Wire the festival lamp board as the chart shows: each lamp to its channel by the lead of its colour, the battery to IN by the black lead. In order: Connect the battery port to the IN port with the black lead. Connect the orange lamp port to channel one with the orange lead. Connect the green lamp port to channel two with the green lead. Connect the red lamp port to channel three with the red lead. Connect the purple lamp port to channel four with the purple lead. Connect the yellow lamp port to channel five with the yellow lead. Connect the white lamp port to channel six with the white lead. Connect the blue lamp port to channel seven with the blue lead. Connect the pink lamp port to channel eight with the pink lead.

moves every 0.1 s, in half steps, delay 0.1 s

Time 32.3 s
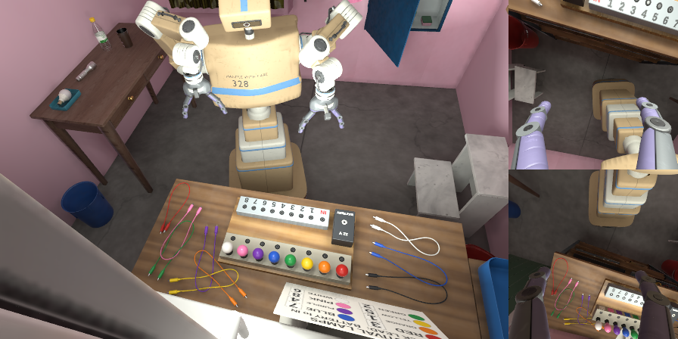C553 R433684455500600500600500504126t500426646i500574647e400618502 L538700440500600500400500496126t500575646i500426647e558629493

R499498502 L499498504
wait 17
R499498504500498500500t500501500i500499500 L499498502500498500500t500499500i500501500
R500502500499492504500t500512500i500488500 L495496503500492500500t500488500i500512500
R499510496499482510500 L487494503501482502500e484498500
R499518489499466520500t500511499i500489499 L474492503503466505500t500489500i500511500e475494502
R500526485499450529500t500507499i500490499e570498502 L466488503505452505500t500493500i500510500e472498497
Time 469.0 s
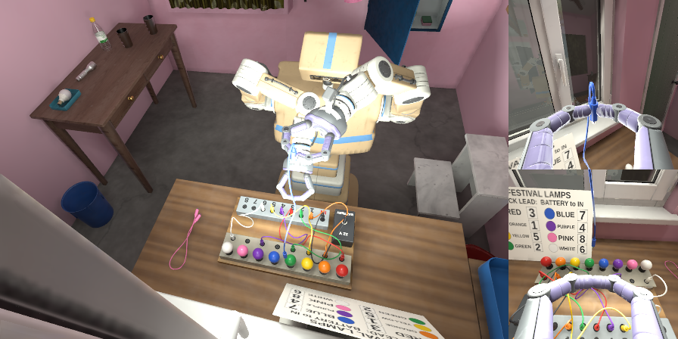C553 R506703366479555419403500525000t500493626i500504626e479645450 L504621345430507429429500571005t500512630i500490630e593644422

Rt500499500i500497499
Rt500496502i500503502
Rt500495503i500505503
Rt500497502
Rt500505497i500494496
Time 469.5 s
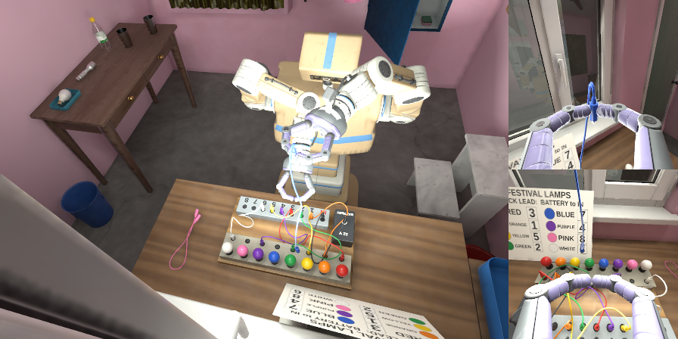C553 R506703366479555419403500525003t500488629i500508629e479645450 L503621345430507429429500571005t500512630i500490630e593644422

Rt500513491i500482486
Rt500517488i500476480
Rt500512492i500481486
Rt500508495i500486490
Rt500504498i500491495
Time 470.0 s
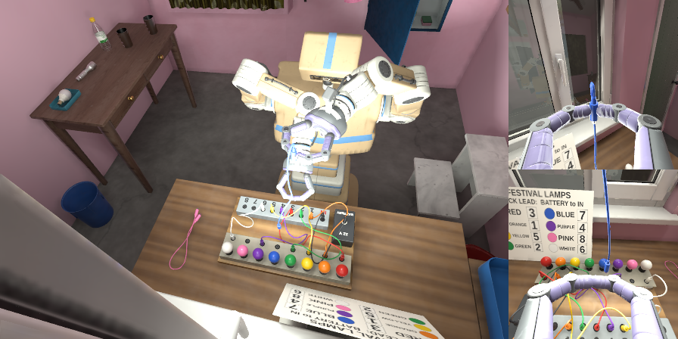C553 R506703366479555419403500525000t500493626i500504627e479645450 L503621345430507429429500571005t500512630i500490630e593644422

Rt500500499i500497498
Rt500496502i500503502
Rt500495502i500506502
Ri500505502
Rt500505498i500494496
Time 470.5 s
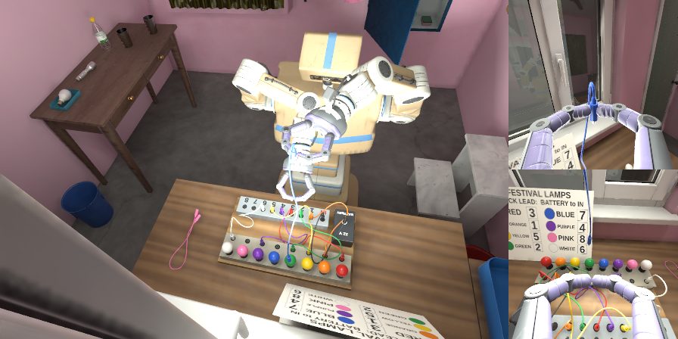C553 R506703366479555419403500525003t500488628i500508628e479645450 L503621345430507429429500571005t500512630i500490630e593644422

Rt500513492i500482487
Rt500518488i500476481
Rt500513491i500481486
Rt500508495i500486490
Rt500504498i500491495 B497496505
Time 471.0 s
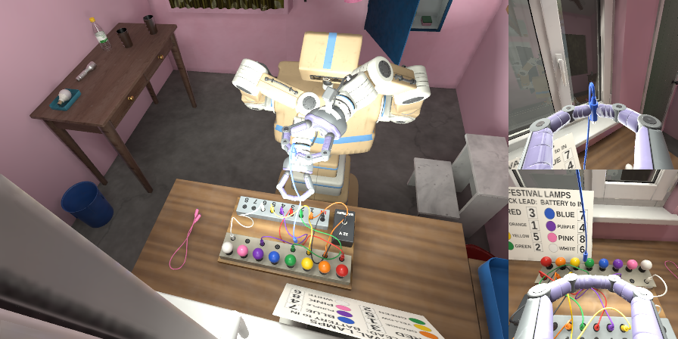C553 R506703366479555419403500525000t500493626i500504626e479645450 L503621345430507429429500571005t500512630i500490630e593644422

Rt500500499i500497498 B490487519
Rt500496502i500503502 B480475537
Rt500495502i500505502 B472465552
R496496507498500499500 B468458562
Rt500502499i500497498 B468458562
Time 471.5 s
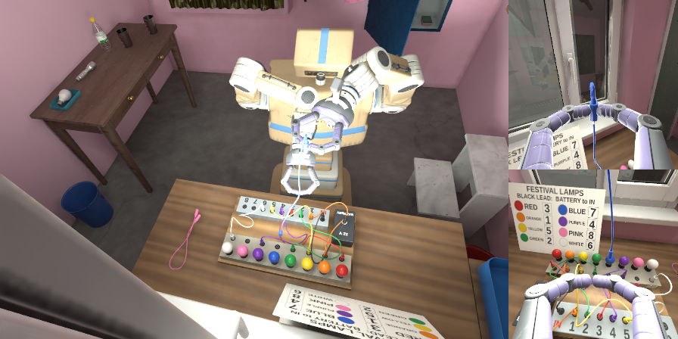C553 R512703373489555417401500514002t500489628i500507628e476645453 L512621352438507422422500562005t500512630i500490630e592644436

Rt500511494i500485490 B470462557
Rt500518488i500476481 B475469547
Rt500515490i500480484 B484480529
Rt500509494i500485489
Rt500505497i500489493
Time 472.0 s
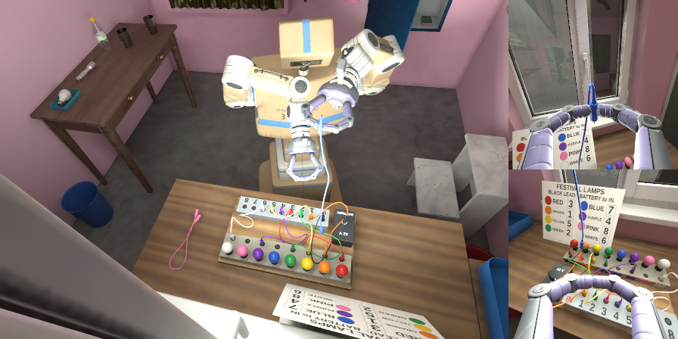C553 R517703383502554416400500498000t500493626i500504627e470646456 L520621363451507413413500549005t500512630i500490630e586645460

Rt500501499i500495497
Rt500497501i500501500
Rt500495503i500505503
Rt500496502
Rt500499500i500501500
